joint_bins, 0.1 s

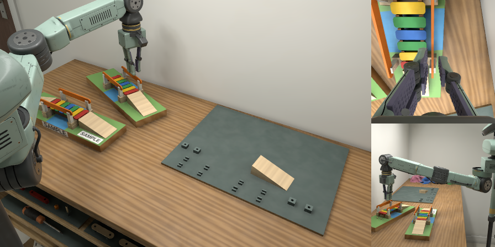R joints -45 105 86 62 79 100 94, 843 140 131, 0 0 -100, 92 -39 0, 16. Torso joints 618. Base. Camera -32 -551 693, 71 38 -60, 49 -87 2

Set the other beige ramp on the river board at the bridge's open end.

129 129 127 136 126 128 118 119 128 128 128 128
